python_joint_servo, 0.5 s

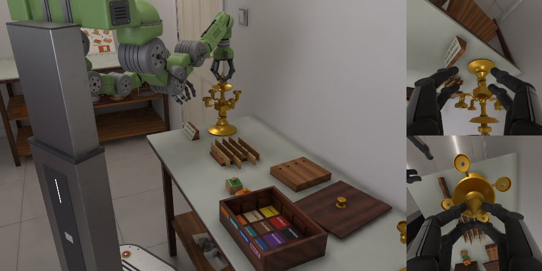R joints -10 49 49 14 58 -145 108, 661 -99 1055, 0 0 -100, 76 -65 0, 24, tips 18 -20 147, 18 20 147, -18 6 142, -18 -6 142. L joints 3 17 45 50 84 -132 -116, 613 88 938, 8 -55 -83, 99 13 1, 58, tips 18 37 147, 18 -37 147, -18 -37 147, -18 37 147. Torso joints 693. Base. Camera -649 -1004 1495, 71 56 -42, 61 -79 -2
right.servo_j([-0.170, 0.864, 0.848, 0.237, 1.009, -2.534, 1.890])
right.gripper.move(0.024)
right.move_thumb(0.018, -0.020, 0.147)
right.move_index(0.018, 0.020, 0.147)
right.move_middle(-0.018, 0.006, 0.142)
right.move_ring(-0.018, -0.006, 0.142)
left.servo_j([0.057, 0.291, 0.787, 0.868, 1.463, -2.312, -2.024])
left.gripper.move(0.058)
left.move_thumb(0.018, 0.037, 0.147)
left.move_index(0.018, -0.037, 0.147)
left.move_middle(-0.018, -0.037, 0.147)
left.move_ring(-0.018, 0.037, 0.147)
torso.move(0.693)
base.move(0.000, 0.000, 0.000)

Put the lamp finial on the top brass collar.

right.servo_j([-0.197, 0.854, 0.891, 0.183, 0.983, -2.493, 2.814])
right.gripper.move(0.009)
right.move_thumb(0.019, -0.003, 0.140)
right.move_index(0.018, -0.004, 0.136)
right.move_middle(-0.018, -0.002, 0.138)
right.move_ring(-0.018, 0.003, 0.138)
left.servo_j([0.057, 0.299, 0.766, 0.877, 1.461, -2.309, -2.026])
left.move_middle(-0.018, -0.036, 0.147)
torso.move(0.695)
